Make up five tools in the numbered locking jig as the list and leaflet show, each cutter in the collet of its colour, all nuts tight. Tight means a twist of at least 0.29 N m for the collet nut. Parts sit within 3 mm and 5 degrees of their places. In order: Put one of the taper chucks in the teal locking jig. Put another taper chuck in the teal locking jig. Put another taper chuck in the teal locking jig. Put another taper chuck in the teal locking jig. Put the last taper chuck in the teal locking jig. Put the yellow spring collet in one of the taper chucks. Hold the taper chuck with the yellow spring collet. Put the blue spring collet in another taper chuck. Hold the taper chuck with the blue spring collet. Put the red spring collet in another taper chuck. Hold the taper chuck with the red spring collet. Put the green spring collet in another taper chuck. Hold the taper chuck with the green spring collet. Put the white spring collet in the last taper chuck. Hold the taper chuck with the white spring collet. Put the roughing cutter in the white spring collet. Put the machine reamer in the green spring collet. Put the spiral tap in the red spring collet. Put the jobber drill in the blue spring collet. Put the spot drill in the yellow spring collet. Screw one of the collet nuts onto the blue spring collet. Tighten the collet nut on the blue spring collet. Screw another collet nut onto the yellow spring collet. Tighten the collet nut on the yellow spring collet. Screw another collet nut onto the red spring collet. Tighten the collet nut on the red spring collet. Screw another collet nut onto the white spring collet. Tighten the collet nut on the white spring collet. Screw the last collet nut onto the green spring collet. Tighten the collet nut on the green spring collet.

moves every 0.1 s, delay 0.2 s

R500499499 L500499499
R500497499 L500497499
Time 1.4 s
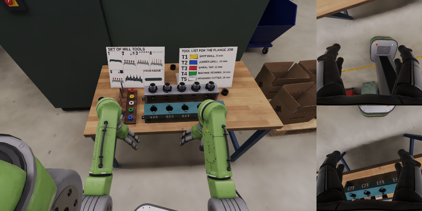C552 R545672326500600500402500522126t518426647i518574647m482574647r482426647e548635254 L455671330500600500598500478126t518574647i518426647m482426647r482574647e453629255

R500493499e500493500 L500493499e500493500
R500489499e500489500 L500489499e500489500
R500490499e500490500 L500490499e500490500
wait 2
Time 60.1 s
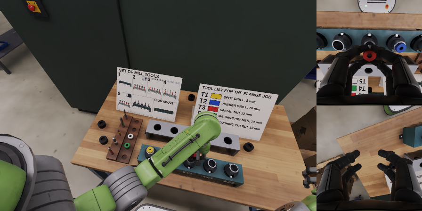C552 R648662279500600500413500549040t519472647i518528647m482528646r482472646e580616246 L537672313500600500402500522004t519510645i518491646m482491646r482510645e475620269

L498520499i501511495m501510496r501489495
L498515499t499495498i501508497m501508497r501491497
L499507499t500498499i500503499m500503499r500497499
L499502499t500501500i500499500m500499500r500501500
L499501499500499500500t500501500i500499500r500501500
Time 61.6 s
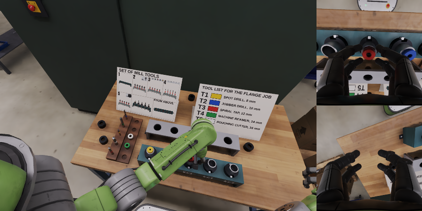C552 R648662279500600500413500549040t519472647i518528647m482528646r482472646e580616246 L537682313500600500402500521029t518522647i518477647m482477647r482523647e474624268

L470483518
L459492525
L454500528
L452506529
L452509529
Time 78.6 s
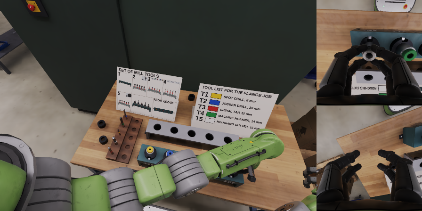C552 R647661279500600500413500549040t519472647i518528647m482528646r482472646e579616246 L586681302500600500402500521005t519510646i518489646m482489646r482511646e514606276

Lt500508500i500494500m500494500r500506500
Lt499512501i500489501m500489501r500511501
Lt499511501i500489501r500513501
Lt500504501i500495501m500495501
L498497499t500502500i500497500m500497500r500504500
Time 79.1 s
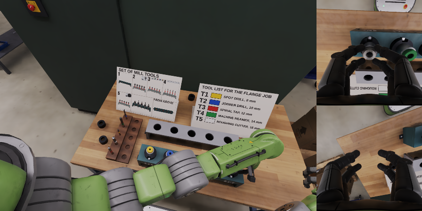C552 R647661279500600500413500549040t519472647i518528647m482528646r482472646e579616246 L586681302500600500402500521023t519520646i518481646m482481646r482518646e514606276

L495491501t500501500m500498500
L489484504r500499500
L477482510
L464485515
L453491520500500501500
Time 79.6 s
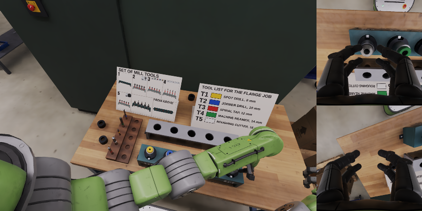C552 R647661279499600500413500549040t519472647i518528647m482528646r482472646e579616246 L583677303501600500402501521031t518524646i518476646m482477646r482524646e511606275

L449496523
L448500524
L449503523
L449504523
L448505523
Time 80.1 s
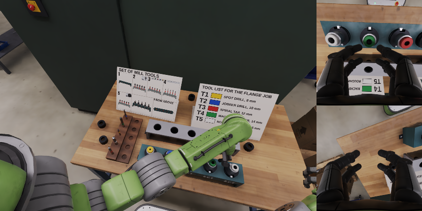C552 R647661279499600500413500549040t519472647i518528647m482528646r482472646e580616246 L560674314501600500402501521032t518524646i518476646m482476646r482524646e494612276

L448504523
L448505523
L448504522
L447504521
L447504519
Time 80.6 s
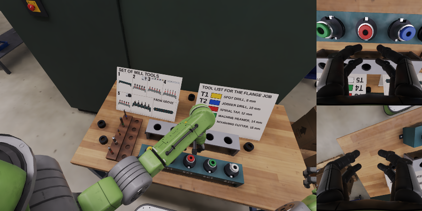C552 R648661279499600500413499549040t519472647i518528647m482528646r482472646e580616246 L535677326501600500402501521032t518524646i518476646m482476646r482524646e478617275

L447504517
L447503516
L446503515
L445502513
L445502512
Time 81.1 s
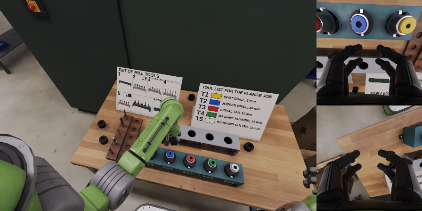C552 R648661279499600500413500549040t519472647i518528647m482528646r482472646e580616246 L508679336501600500402501521032t518524646i518476646m482476646r482524646e466620272

L444502511
L444502510
L444502509
L445502509
L445503508
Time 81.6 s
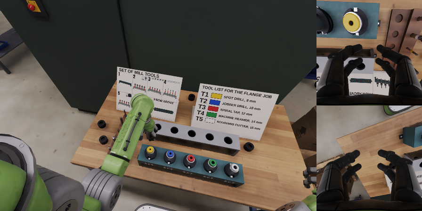C552 R648661279499600500413500549040t519472647i518528647m482528646r482472646e580616246 L480680342501600500402501521032t518524646i518476646m482476646r482524646e458622269

L445503509
L445506509
L446510509
L451516507
L459521506
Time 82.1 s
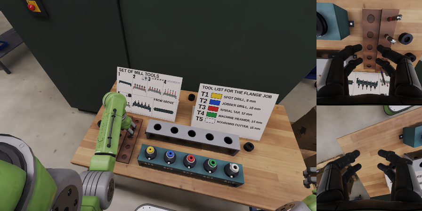C552 R648661279500600500413500549040t519472647i518528647m482528646r482472646e580616246 L453682347501600500402501521032t518524646i518476646m482476646r482524646e452624270

L474523504
L487520502
L496512500
hold
hold
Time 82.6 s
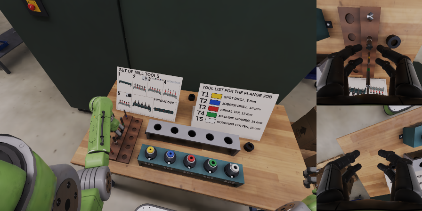C552 R648661279500600500413500549040t519472647i518528647m482528646r482472646e581616246 L438692350500600500402500521032t518524646i518476646m482476646r482524646e449628273

hold
L500506499t500498500i500502500m500502500r500498500
L500514499m500503500
L500521499t500495498i500508498m500508498r500493498
L500523500t501500500i500499500m500501500r500501500
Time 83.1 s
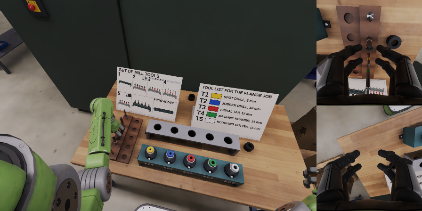C552 R648661279500600500413500549040t519472647i518528647m482528646r482472646e580616246 L438694350500600500402500521030t518523646i518477646m482477646r482523646e449628273

L500520499500501500500t500497499i500504499m500504499r500496499
L500514499t500501501i500499501m500500501r500501501
L499507499t500497501i500503501m500503501r500498501
Lt500497501m500503501r500498501
L499500499t500496500i500504500m500504500r500497500
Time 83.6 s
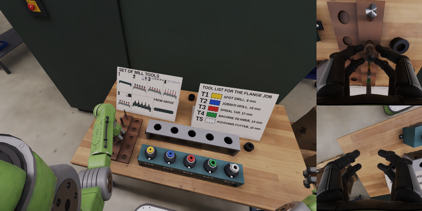C552 R648661279500600500413500549040t519472647i518528647m482528646r482472646e580616246 L438704350500600500402500522024t519520646i518480646m482482646r482520646e449631274

Lt500495500i500505500m500505500r500496500
L500500499t500495500m500505500r500496500
Lt500495500i500504500m500505500r500496500
L500500499500499499500t500501500i500499500m500505500r500496500
Lt500501500m500505500r500496501
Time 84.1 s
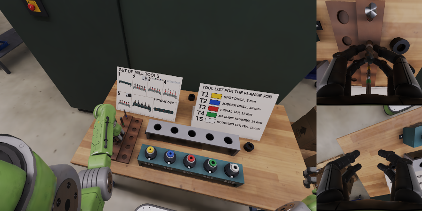C552 R648661279500600500413500549040t519472647i518528647m482528646r482472646e580616246 L438704350500600500402500522014t519514647i518485647m482488647r482515646e449631274

L499500499m500505500r500496501
Lm500505500r500495500
Lr500494500
Lr500494500
Lt500495499i500505499m500505498r500495498
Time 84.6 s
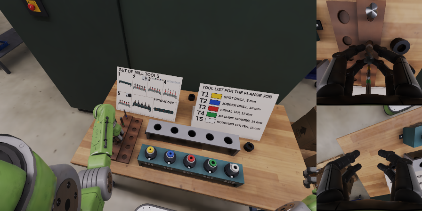C552 R648661279500600500413500549040t519472647i518528647m482528646r482472646e580616246 L438704350500600500402501521015t519515647i518484647m482495647r482510647e449631274

Lt500491497i500511496m500511495r500490495
Lt500489495i500515494m500515492r500487492
L500499499t500490496r500487493
L500492499i500514495m500514493
L501483499r500487494
L506472499
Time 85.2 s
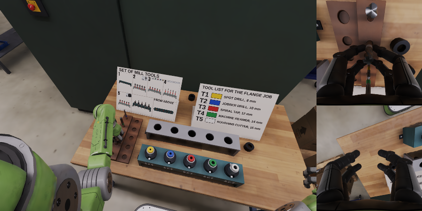C552 R648661279500600500413500549040t519472647i518528647m482528646r482472646e580616246 L438704350500600500402500521011t519513646i518486646m482496646r482507646e449631274

L512464497
L522460496
L532462494
L542467493
L548472492
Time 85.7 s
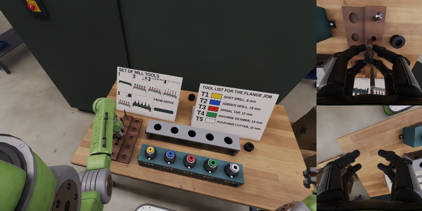C552 R648661279500600500413500549040t519472647i518528647m482528646r482472646e580616246 L442692349500600500402500521011t519513647i518486647m482496646r482507646e450627272

L553478491
L556483491
L556487490
L557489490
L557490488
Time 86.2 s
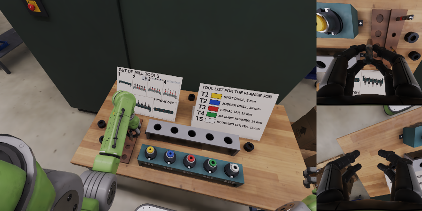C552 R648661279500600500413500549040t519472647i518528647m482528646r482472646e580616246 L468677345500600501402500521011t519513647i518486647m482496646r482507646e455622269

L557491487500501499500
L556490486
L556491486
L556490484
L556491483
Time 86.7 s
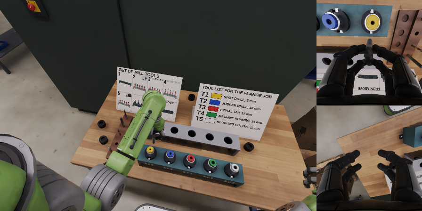C552 R648661279500600500413500549040t519472647i518528647m482528646r482472646e580616246 L494673340500600501402499522011t519513647i518486647m482496646r482507646e461618271

L555491482
L554491481
L554491480e528492508
L554491479e530492507
L553491478e532491506
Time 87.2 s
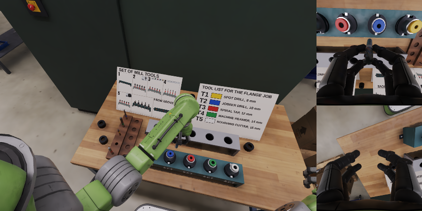C552 R648661279500600500413500549040t519472647i518528647m482528646r482472646e580616246 L525669331500600500402499522011t519513646i518486647m482496646r482507646e472613274

L553491477e533488505
L553492477e535487504
Re501499501 L552491477e537487504
L552492477
L552493478
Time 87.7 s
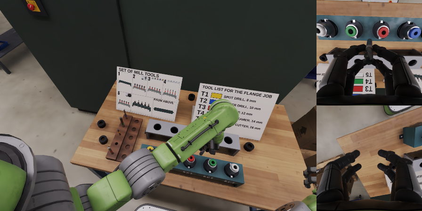C552 R648660279500600500413500549040t519472647i518528647m482528646r482472646e580616246 L553664320499600500402499522011t519513646i518486647m482496646r482507646e489607277

L551494478
L549496479
L538500483
L525504489
L511503495
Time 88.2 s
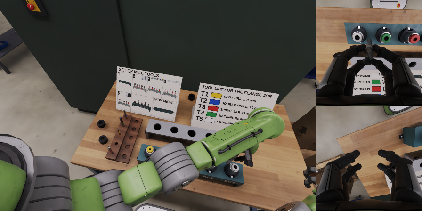C552 R647660279500600500413500549040t519472647i518528647m482528646r482472646e579615246 L580662308499600500402499522011t519513646i518486647m482496646r482507646e509598277

hold
hold
L497500500
hold
L499503500
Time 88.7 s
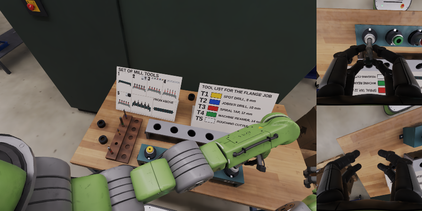C552 R647660279500600500413500549040t519472647i518528647m482528646r482472646e579615246 L587663305500600500402500522011t519513646i518486647m482496646r482507646e514596277

L499506500
L498505500
L498501500
hold
hold
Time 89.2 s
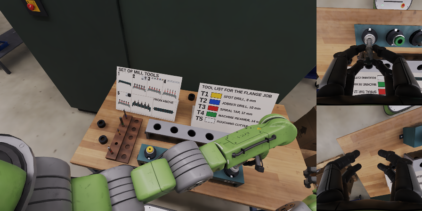C552 R647660279499600500413500549040t519472647i518528647m482528646r482472646e579615246 L587665306500600500402500522011t519513646i518486647m482496646r482507646e514597277

hold
hold
L499503498499500501500
L499508498
L498514499
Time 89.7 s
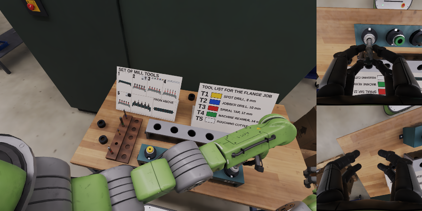C552 R647660279500600500413500549040t519472647i518528647m482528646r482472646e579615246 L587665306500600500402500522011t519513646i518486647m482496646r482507646e514597277

L498518499
L498519499
L498516498t500493498i500511496m500510496r500490496
L499509499t500498500i500504499m500504499r500497499
Lt500501500i500499500m500499500r500501500
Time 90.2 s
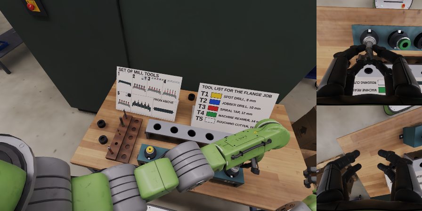C552 R647660279500600500413500549040t519472647i518528647m482528646r482472646e579615246 L587674306499600499402499522011t519513647i518486647m482496646r482507646e516599278

Li500499500r500501500
L498499499t500501499i500498499m500498499r500501499
Lt500502499i500498499m500498499r500502499
Lt500506500i500494500m500493500r500507500
Lt500511500i500489501m500483501r500514501
Lt500508500i500492500
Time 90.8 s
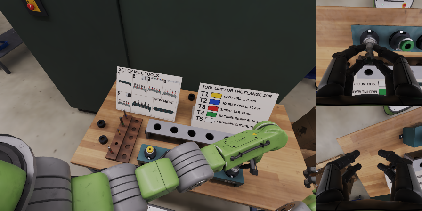C552 R647660279500600500413500549040t519472647i518528647m482528646r482472646e579615246 L587676306499600499402500522016t519516647i518484646m482494646r482509646e516600278

Lt500503500i500496500r500509500
Lm500495500
L498497499i500501500e501494500
Re501497500 L498490499e499497499
L498479499501500499500e496500498
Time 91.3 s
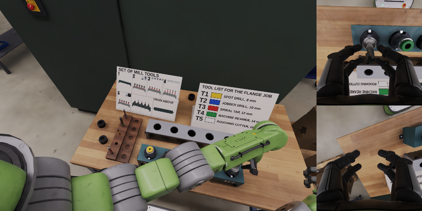C552 R647660279500600500413500549040t519472647i518528647m482528646r482472646e579615246 L587676306499600499402500522033t519524647i518475646m482477647r482523647e516600278

L496468499e495498498
L492461502
L482468507
L471480513t500499500m500501500r500499500
L460494519i500501500
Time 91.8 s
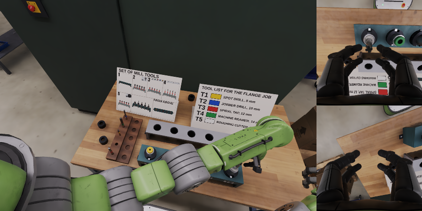C552 R647662279499600500413500549040t519472647i518528647m482528646r482472646e579616246 L586666306501600500402501522032t519524647i518476646m482476647r482524647e513600277

L453503523
L448508524
L448508524
L448509525
L449509525500499501500
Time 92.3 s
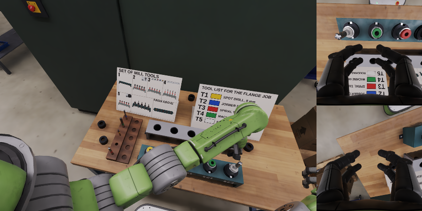C552 R647662279499600500413500549040t519472647i518528647m482528646r482472646e579616246 L567662316501600500402501522030t519523647i518477646m482477647r482523647e498605278

L449509524
L449509524
L449508524e476512502
Re501500501 L449508525e477513502
L449509525
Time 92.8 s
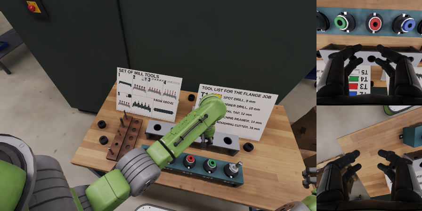C552 R648662279499600500413499549040t519472647i518528647m482528646r482472646e580616246 L542667329501600500402501521030t519523647i518477646m482477647r482523647e482612279

L450508524
L450508524
L450508524
L450508524
L449508523
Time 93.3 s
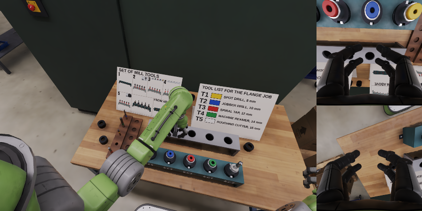C552 R648661279499600500413500549040t519472647i518528647m482528646r482472646e580615246 L517670342501600500402501521030t519523647i518477646m482477647r482523647e471616280

L449508523
L449507523
L449507524
L450507524
L450508523
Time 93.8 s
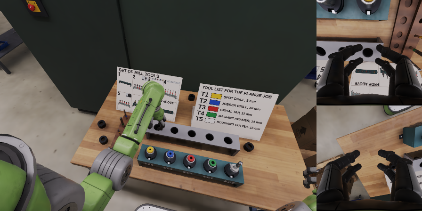C552 R648661279500600500413500549040t519472647i518528647m482528646r482472646e580615246 L491675355501600500402501521030t519523647i518477646m482477647r482523647e463619283

L450507523
L449507523
L449507523
L450508523
L453511522
